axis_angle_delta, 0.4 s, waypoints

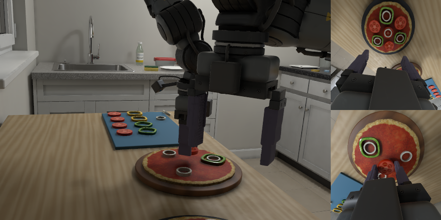R 276 -21 923, 0 0 -100, 58 82 0, 49. L 333 280 1034, 0 0 -100, 64 -77 0, 94. Base. Camera 543 667 1180, -28 -93 -23, -96 28 4

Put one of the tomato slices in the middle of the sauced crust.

right position: -0.3 0.3 -0.6; rotation: 0.43 0.34 -0.84 0.1; gripper: 4.9
left position: 0.0 -0.1 0.0; rotation: -0.88 -0.48 0.00 0.1
base: 0.0 0.0 0.0
